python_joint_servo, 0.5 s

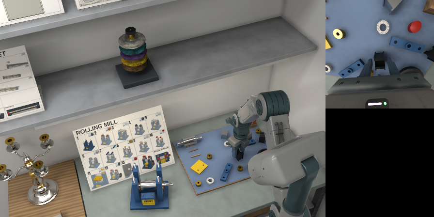R joints 12 40 3 108 -3 32 -24, 545 -80 49, 0 1 -100, 29 -96 -1, 42. Torso joints 579. Base. Camera -442 552 1417, 71 -20 -68, -33 -94 -6
arm.servo_j([0.207, 0.694, 0.052, 1.882, -0.051, 0.567, -0.415])
arm.gripper.move(0.042)
torso.move(0.579)
base.move(0.000, 0.000, 0.000)

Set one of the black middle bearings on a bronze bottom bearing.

arm.servo_j([0.207, 0.692, 0.052, 1.881, -0.051, 0.570, -0.415])
arm.gripper.move(0.000)
